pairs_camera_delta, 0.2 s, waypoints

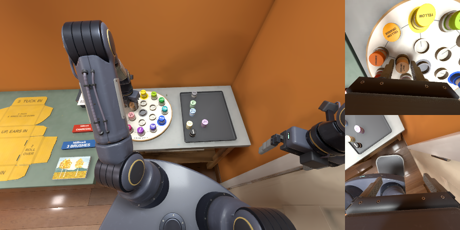R 321 122 413, 0 53 85, 93 32 -20, 110. L -231 -52 835, 0 53 85, 98 18 -12, 44. Base. Head 22 58. Camera 729, 0 -53 -85

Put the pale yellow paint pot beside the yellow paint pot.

R: position x=+0 y=+0 z=+0 rotation rx=+0.1 ry=+0.0 rz=+0.0 | L: position x=+2 y=-12 z=-20 rotation rx=+0.0 ry=+0.1 rz=-0.1 | base forward=+0 left=+0 turn_left=+0.0 | head pan=-0.1 tilt=+0.0
